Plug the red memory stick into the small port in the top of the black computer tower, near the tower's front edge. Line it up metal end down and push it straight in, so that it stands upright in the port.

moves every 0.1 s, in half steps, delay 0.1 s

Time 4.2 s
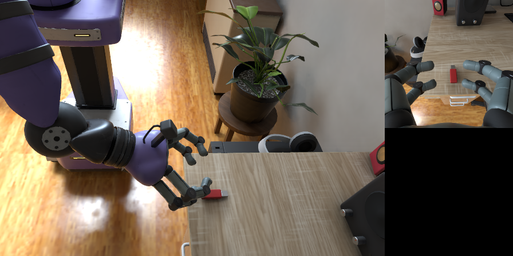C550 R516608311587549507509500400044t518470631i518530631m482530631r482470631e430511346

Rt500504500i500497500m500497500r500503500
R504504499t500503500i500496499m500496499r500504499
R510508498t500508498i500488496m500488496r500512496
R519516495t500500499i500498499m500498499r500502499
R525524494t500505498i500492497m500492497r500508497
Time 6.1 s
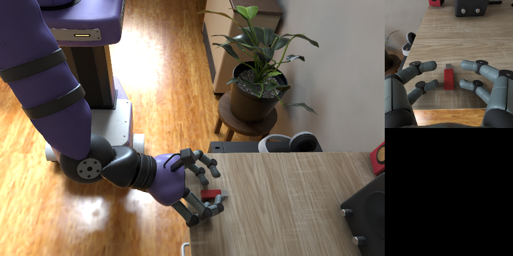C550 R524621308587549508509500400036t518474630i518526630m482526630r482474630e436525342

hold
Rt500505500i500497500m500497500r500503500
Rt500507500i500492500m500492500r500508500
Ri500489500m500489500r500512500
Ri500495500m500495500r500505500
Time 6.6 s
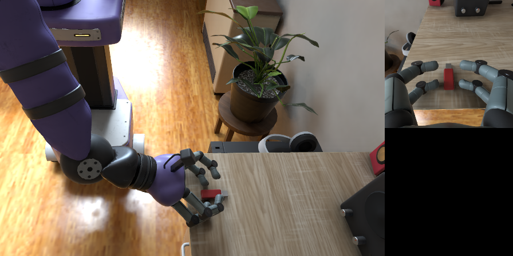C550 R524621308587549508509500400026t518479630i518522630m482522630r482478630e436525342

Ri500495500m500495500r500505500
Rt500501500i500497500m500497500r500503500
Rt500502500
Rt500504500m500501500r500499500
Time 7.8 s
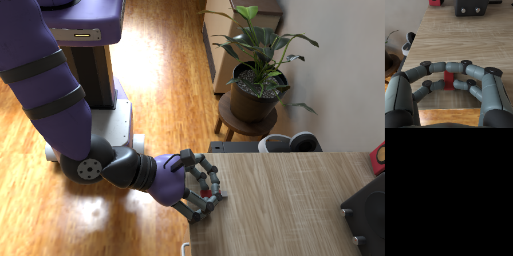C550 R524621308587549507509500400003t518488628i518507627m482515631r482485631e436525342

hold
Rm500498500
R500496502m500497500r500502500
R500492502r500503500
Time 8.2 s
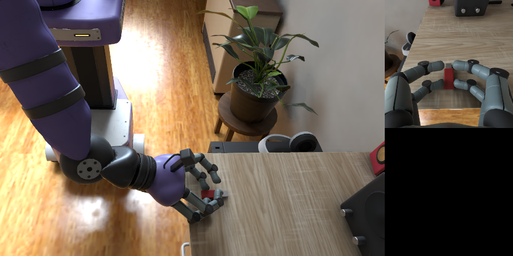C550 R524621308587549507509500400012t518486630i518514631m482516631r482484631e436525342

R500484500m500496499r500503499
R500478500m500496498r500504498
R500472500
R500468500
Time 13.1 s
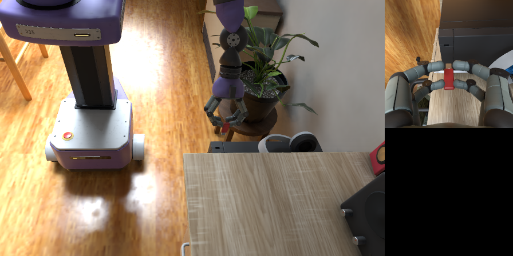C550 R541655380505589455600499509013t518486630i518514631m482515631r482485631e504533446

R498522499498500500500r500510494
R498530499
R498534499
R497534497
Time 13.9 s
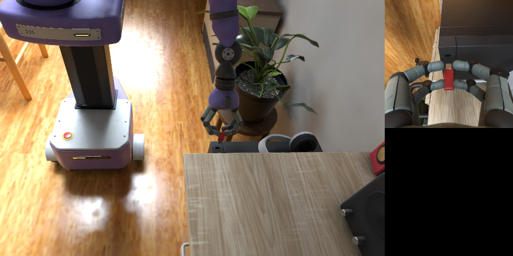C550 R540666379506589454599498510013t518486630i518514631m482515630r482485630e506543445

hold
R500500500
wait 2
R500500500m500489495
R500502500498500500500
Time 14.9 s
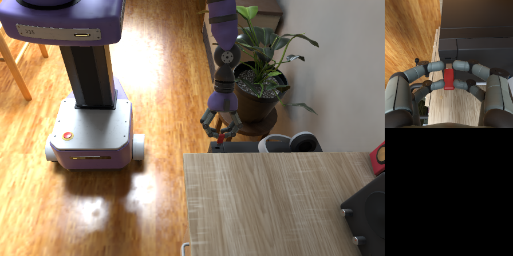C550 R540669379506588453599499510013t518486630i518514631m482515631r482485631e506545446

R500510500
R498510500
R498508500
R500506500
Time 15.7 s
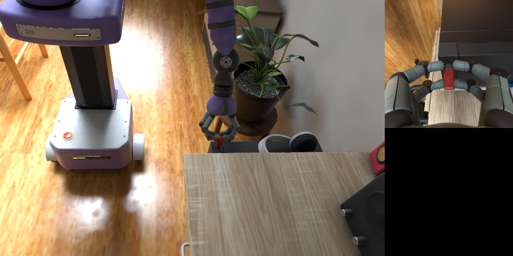C550 R540672379506588453599499510013t518486630i518514631m482515631r482485631e506549446

R500508500m500488494r500512493
R500508500
R500508500
R500506500
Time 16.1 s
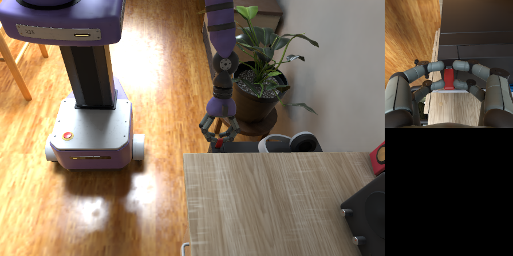C550 R540674379506588453599499510013t518486630i518514631m482515631r482485631e506551445

R500506500
R500506500
R500508500
hold
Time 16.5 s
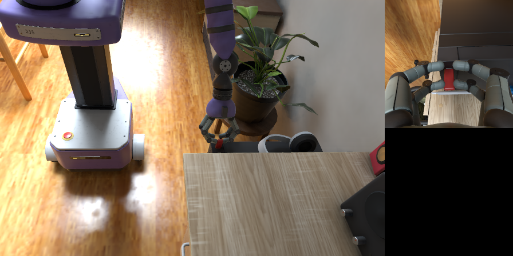C550 R540675379506588453599498510013t518486630i518514631m482515630r482485630e506552445

R500500500
R498498500m500488495
hold
Rr500513494
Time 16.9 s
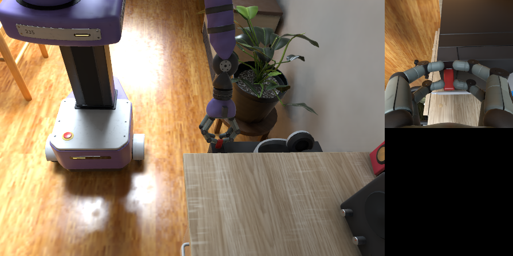C550 R540675379506588453599499510013t518486630i518514631m482515630r482485630e506551445

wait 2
R500502500t500499500i500502500m500489495r500511495
R500504500t500497500i500503500m500491495r500509495
hold
R500504498m500492495r500508495
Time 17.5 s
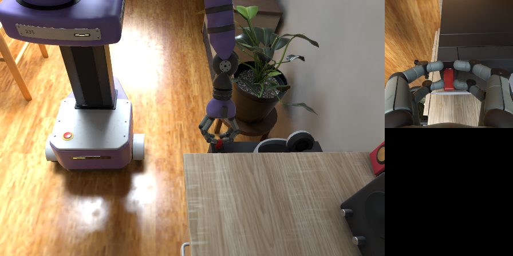C550 R540675379506588453599498510017t518483630i518516631m482515630r482485630e506552445

R500504498t500493500i500507500m500499497r500502497
Rm500501497r500499497
Rm500502498r500498498
Ri500503500m500503500r500496500
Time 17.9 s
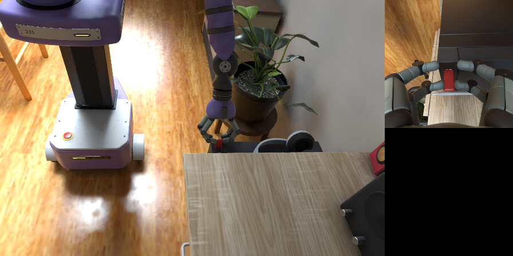C550 R540676379506588453599499510029t518477630i518522631m482517628r482484628e506552445

R500500500m500504501r500495501
Rm500505502r500494502
Rm500505503r500495503
hold
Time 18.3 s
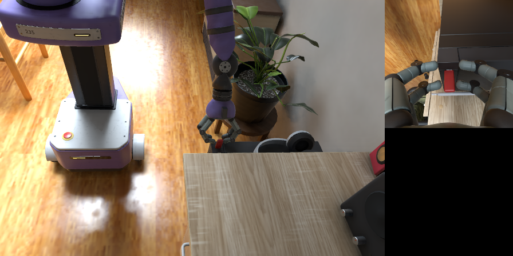C550 R540676379506588453599499510032t518476630i518524631m482521629r482479629e506552445

hold
hold
Rm500501500
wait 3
R500492502t500497500i500502500m500502500r500497500
R499482504t500494500i500506500m500506500r500493500
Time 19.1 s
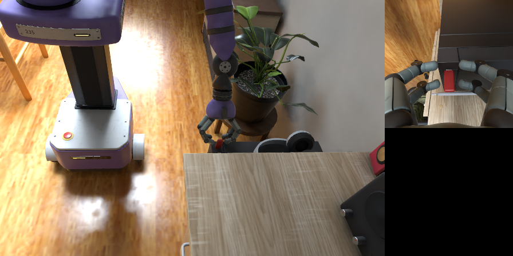C550 R540676379506588453599499510032t518476630i518524631m482524631r482477631e506551445

R498466509r500494500
R499454513
R500450516
R498450519
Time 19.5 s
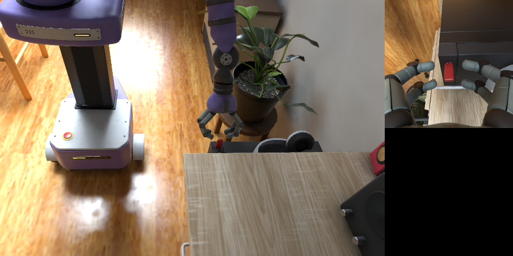C550 R540668381506588454599498510043t518470630i518529631m482530631r482470631e505543448

R497450521
R497452521
R498466517
R498480511
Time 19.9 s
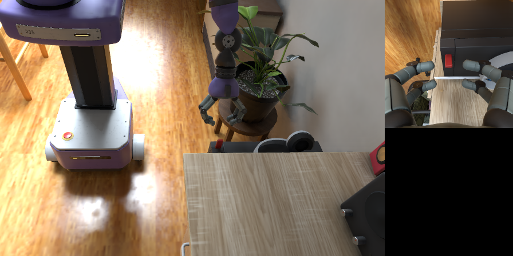C550 R539657386506588454599498510044t518470630i518530631m482530631r482470631e503534452

R499490504
hold
hold
hold
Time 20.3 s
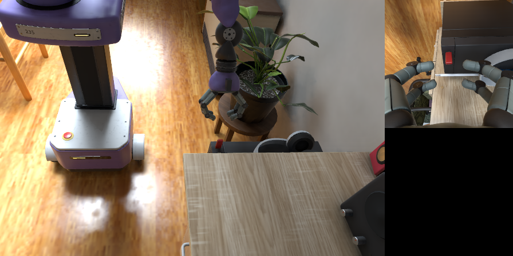C550 R539655387506588453599499510044t518470630i518530631m482530631r482470631e502533453

hold
hold
hold
hold
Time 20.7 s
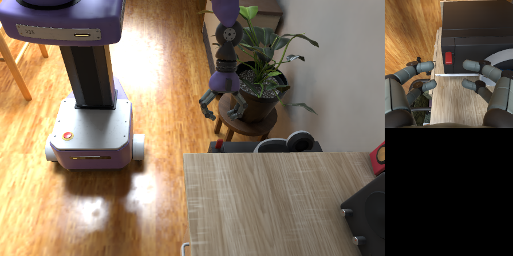C550 R539655387506588453599499510044t518470630i518530631m482530631r482470631e502533453

hold
hold
hold
hold
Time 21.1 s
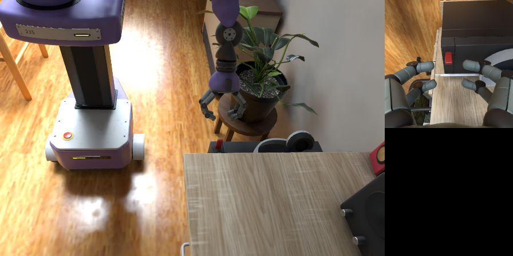C550 R539655387506588453599499510044t518470630i518530631m482530631r482470631e502533453

done
